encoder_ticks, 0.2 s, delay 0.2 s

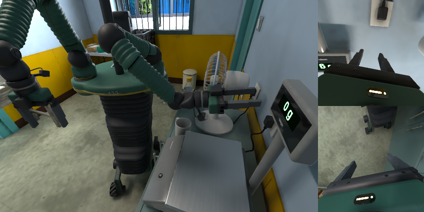R joints -3 15 0 113 0 52 2, 444 -180 230, 0 0 -100, 0 100 0, 110. L joints -27 61 -52 125 75 -55 -3, 427 564 315, 18 97 15, -98 16 15, 54. Torso joints 665. Base. Camera 849 272 583, -82 -5 -57, -3 100 -5
2018,2222,2047,3329,2049,2640,2076,110,1745,2738,1456,3476,2906,1421,2009,54,665,0,0,2048

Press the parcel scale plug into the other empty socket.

done
